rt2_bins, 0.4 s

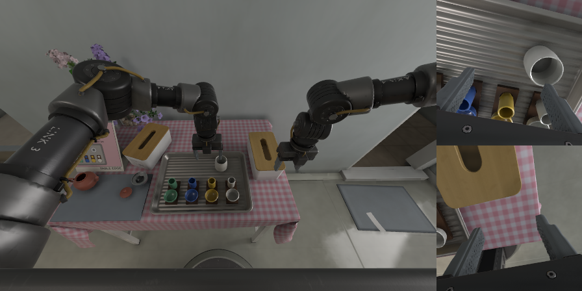R 451 -257 162, 0 0 -100, 4 -100 0, 68. L 533 41 114, 0 0 -100, 0 -100 0, 88. Base. Head 0 50. Camera 127 -1 671, 64 0 -77, 0 -100 0

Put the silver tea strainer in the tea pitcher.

0 128 128 128 128 128 128 97 114 201 124 128 128 128 51 128 128 128 128 128
